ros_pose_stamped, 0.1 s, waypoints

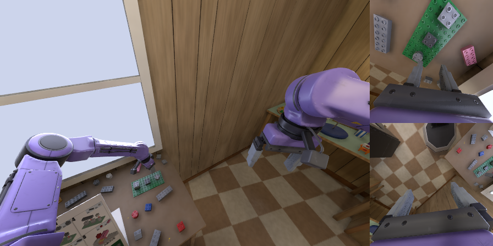R 374 -201 488, 0 0 -100, 0 100 0, 94. L 541 286 85, 11 -5 -99, 48 88 1, 43. Base. Camera 137 11 793, 78 10 -61, 13 -99 0
right_pose: {position: {x: 0.3739, y: -0.2013, z: 0.4883}, orientation: {x: -0.001, y: 1.000, z: 0.000, w: 0.000}}
right_gripper: {position: 0.0940}
left_pose: {position: {x: 0.5413, y: 0.2857, z: 0.0853}, orientation: {x: 0.249, y: 0.967, z: -0.010, w: 0.057}}
left_gripper: {position: 0.0426}
base: {forward: 0.0000, left: 0.0000, turn_left: 0.000}

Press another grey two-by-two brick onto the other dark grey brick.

right_pose: {position: {x: 0.3740, y: -0.2011, z: 0.4887}, orientation: {x: -0.001, y: 1.000, z: 0.000, w: 0.001}}
left_pose: {position: {x: 0.5935, y: 0.2724, z: 0.0753}, orientation: {x: 0.013, y: 0.992, z: 0.002, w: 0.127}}
